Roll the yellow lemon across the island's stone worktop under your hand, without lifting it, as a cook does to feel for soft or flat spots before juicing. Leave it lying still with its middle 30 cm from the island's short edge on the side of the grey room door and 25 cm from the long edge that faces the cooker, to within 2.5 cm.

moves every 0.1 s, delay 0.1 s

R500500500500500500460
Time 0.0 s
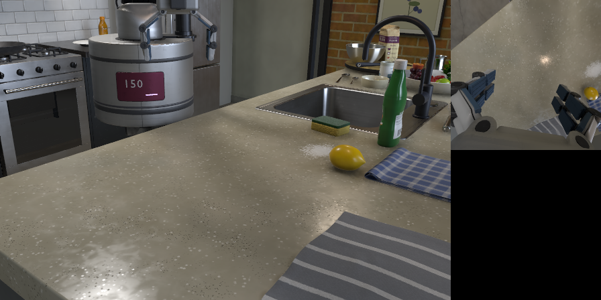C520 R476534487500600500599500512120e452430556

R508501499500502499460
R520503498499505498460
R537506496498508496460
R550509494498511494460
R558510493497513493460
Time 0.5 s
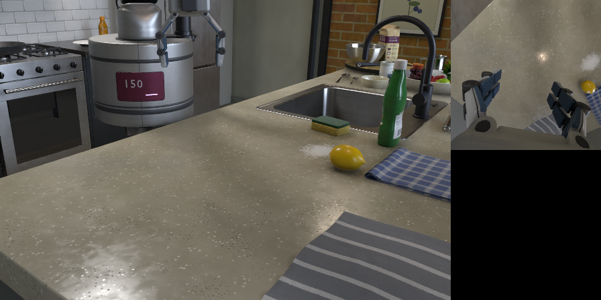C520 R489536486505600498600495502095e457433554

R559512493497514493460
R560512494497514493460
R560514494497514493460
R559515493497513493460
R559516493497513492460
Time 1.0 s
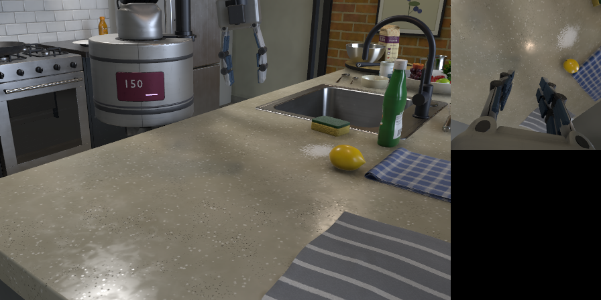C520 R518542483514599491597484479048e470443551

R558517493497514492460
R558519493497514492461
R557521493497514493500
R557522493497514493500
R554524493496514493500
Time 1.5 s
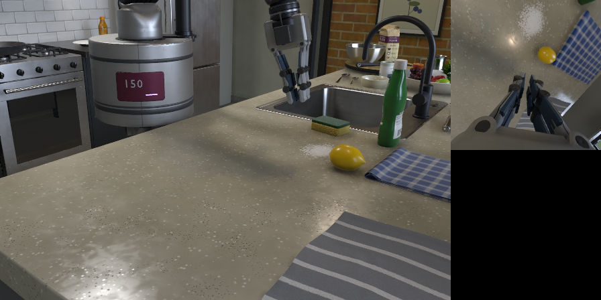C520 R549553479523596482585471457000e483459549

R551525493496513493500
R544524494497511493500
R536521495498509494500
R526516497498507496500
R516511498498505497500
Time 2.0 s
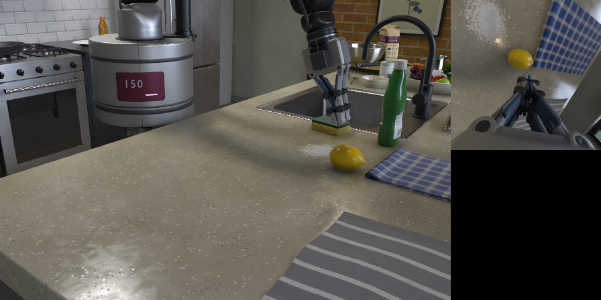C520 R566563477527593474575463445000e493480550

R509505498
hold
hold
hold
R500500500
hold
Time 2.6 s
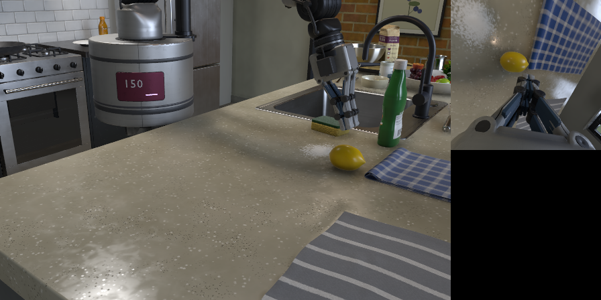C520 R568564476528592473573461444000e494483550

hold
R508511512501501500500
R517521523502501499500
R523529532503501499500
R522527529503501499500
R514523518
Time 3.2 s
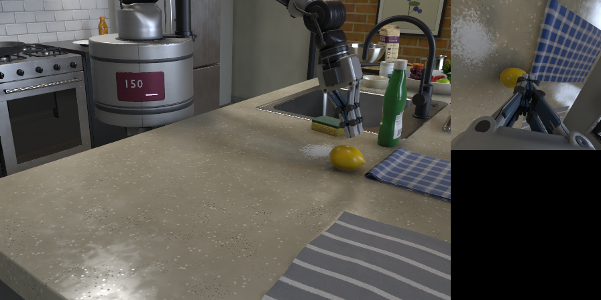C520 R576573487528593475572462442000e499488554

R505517506
R497508494501504499500
R491500487503509498500
R481499478504514497500
R473501470505516496500
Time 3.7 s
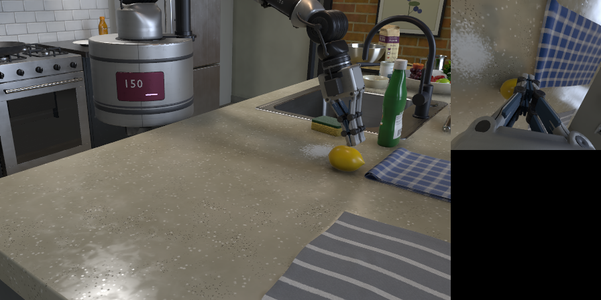C520 R575576484528593475565462434000e498493552

R464503466506518495500
R459505464506518495500
R458506466505515496500
R460507470504510498500
R468507478502506499500
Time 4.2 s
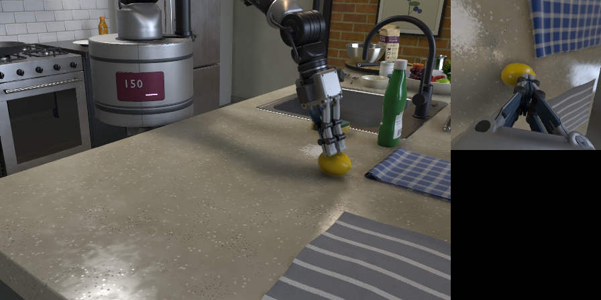C520 R556577468529592475543464417000e488490543

R477505485
R488496493
R494487498
R499486500
hold
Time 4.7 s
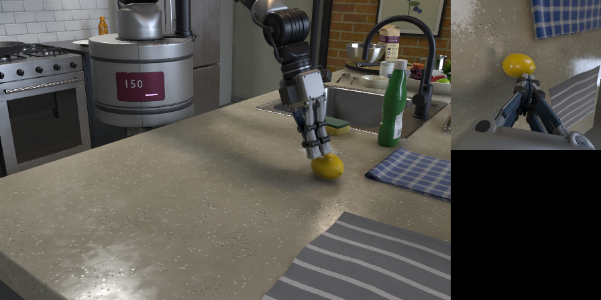C520 R550574464529592475540465416000e485486541

hold
hold
hold
R500499500
R508499504499499501500
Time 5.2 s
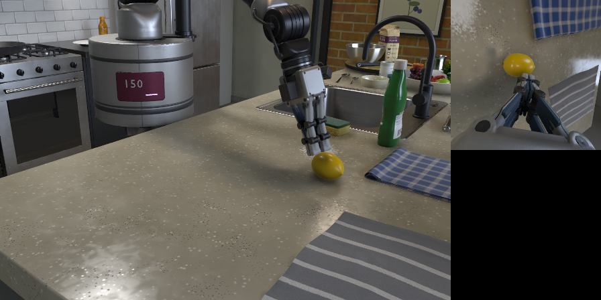C520 R550574464528593475541465416000e485486541

R523499513498498501500
R535500522496498501500
R539503525495498501500
R530507519
R516512510498499500500
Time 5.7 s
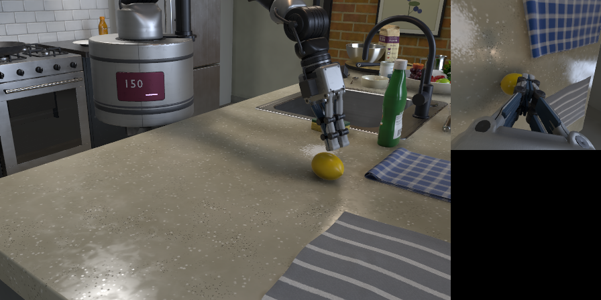C520 R564574473527592471544461419000e493489548

R501511500500502499500
R491504493502506498500
R481498487504511497500
R470499482506515496500
R460502480506517495500
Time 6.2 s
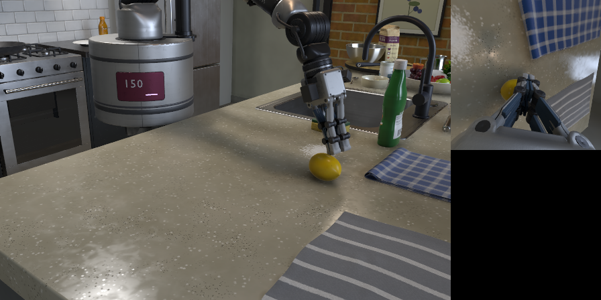C520 R560576469527592470532462413000e491488546

R453506480507517496500
R450508482506515497500
R451509483505512498500
R458509488504508498500
R468508492
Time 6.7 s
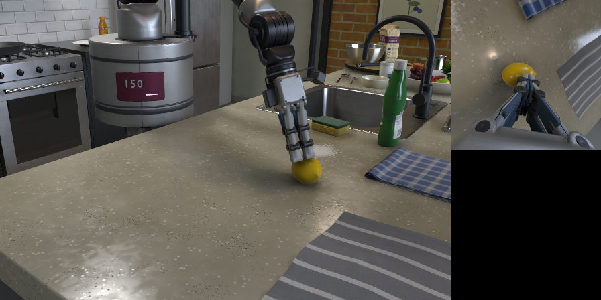C520 R537577460526592472509468406000e480480539

R480501496
R490490498
R497485500
R500487500500500501500
hold
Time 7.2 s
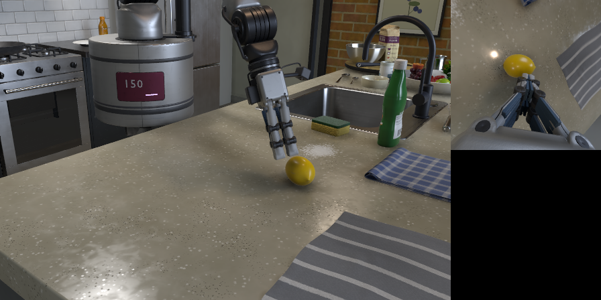C520 R532573459526593472508470405000e477475538

hold
R500501500
R502500501
R517499504499498502500
R535498508498495504500
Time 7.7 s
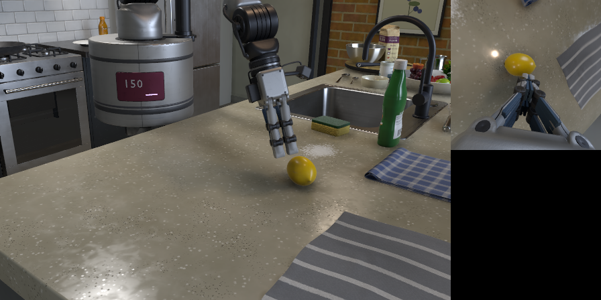C520 R534573460525593473509470405000e479476539

R547500511498494505500
R543503510498494504500
R527509506
R510511502
R495508498500503499500
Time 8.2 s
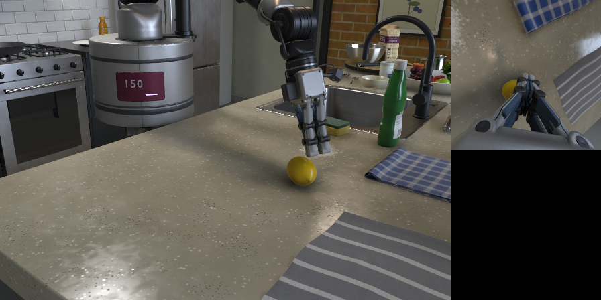C520 R550576463522594472518468407000e487491542

R485501495501506498500
R472501492502509497500
R462502491503511497500
R454505492503512497500
R450507493503512497500
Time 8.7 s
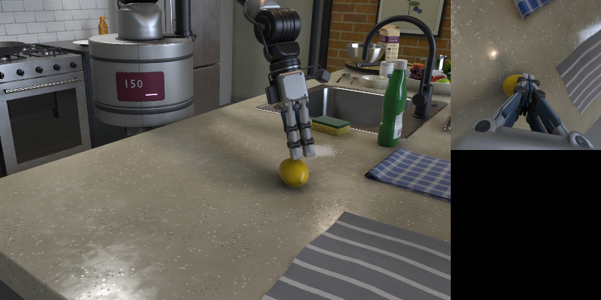C520 R537576460522593471503470405000e481480540

R449508494503510497500
R452508495502507498500
R461507497
R472505499501501500500
R485495500
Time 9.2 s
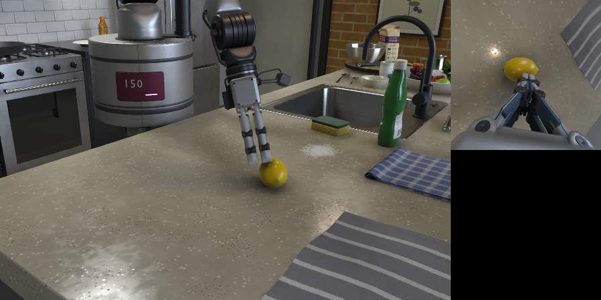C520 R517578458522593471492472404000e471471536

R494485501
R499484500
hold
hold
hold
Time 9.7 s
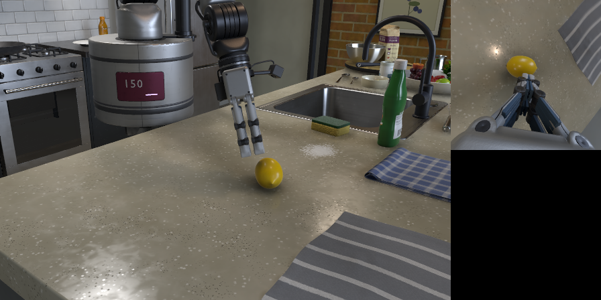C520 R515573458522593472492473404000e470468537

hold
hold
hold
R515499499501500502500
R531499498503499504500
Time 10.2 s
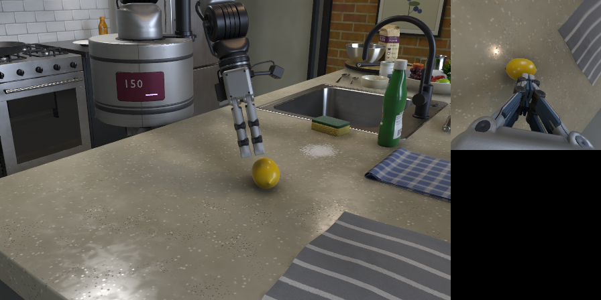C520 R516573458521594472493473404000e471469537

R543500497504498506500
R539504497503498506500
R524508498
R508511499
R495507499500500500500
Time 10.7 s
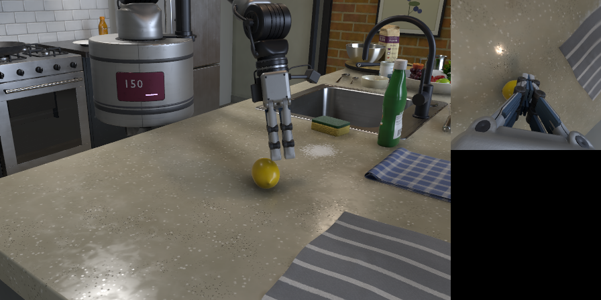C520 R531576457515596476497477403000e480487537

R486502499500501500500
R474502500501502500500
R464503500501502499500
R456505500501503499500
R452506500
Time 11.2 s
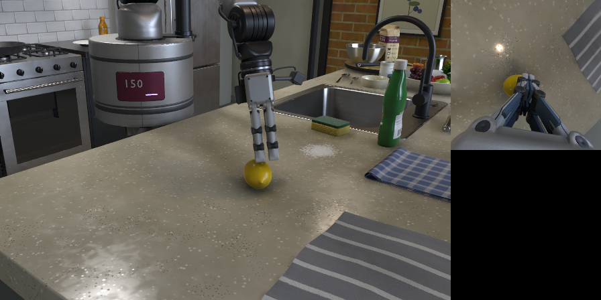C520 R518576457515596477494477403000e474477536

R452506500500502499500
R455506500
R464506501501501500500
R474504501
R486495501
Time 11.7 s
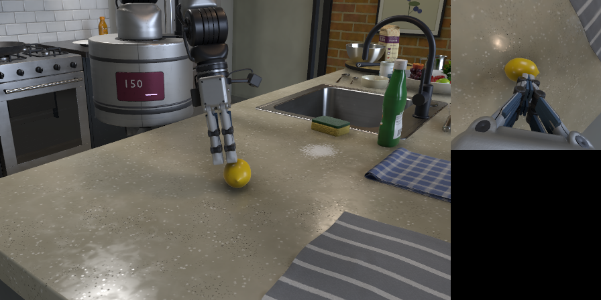C520 R498577457515596477491478403000e464468534

R494487501
R499487500
hold
hold
hold
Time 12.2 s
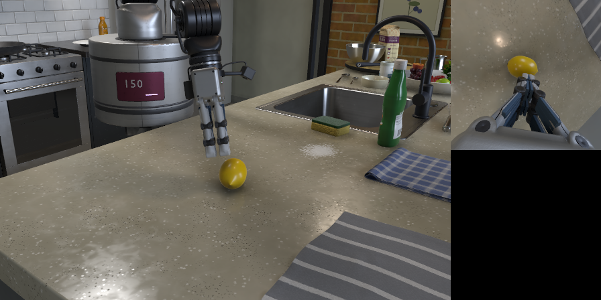C520 R498574457515596477491478403000e463465535

hold
hold
hold
R515499498502501502500
R529498497505502504500
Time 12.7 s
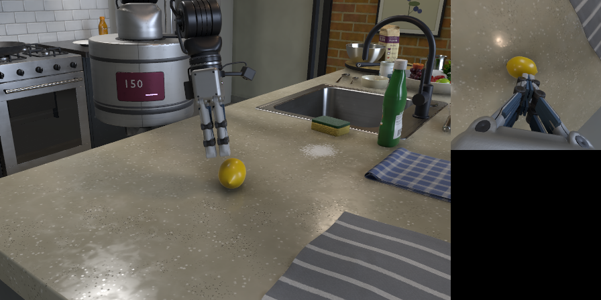C520 R499573457514597478491479403000e464467534

R539500496507502505500
R537504496507502505500
R524508498
R510511499
R496508500500500500500
